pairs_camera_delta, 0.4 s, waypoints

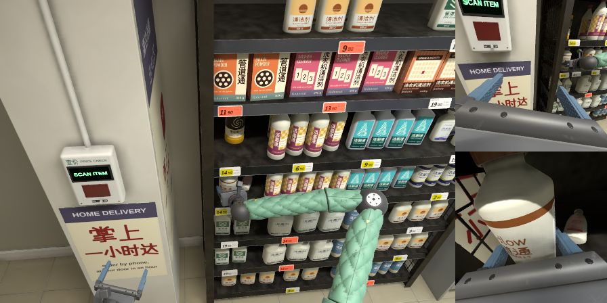R 0 166 1510, -26 -37 89, 96 -15 23, 82. L -327 383 1049, 9 -57 82, 96 25 7, 110. Camera 1141, 3 -77 -63

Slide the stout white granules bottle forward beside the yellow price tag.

R: position x=+0 y=-1 z=-1 rotation rx=+0.5 ry=-0.4 rz=+0.1 grip=+28 | L: position x=+0 y=+0 z=+1
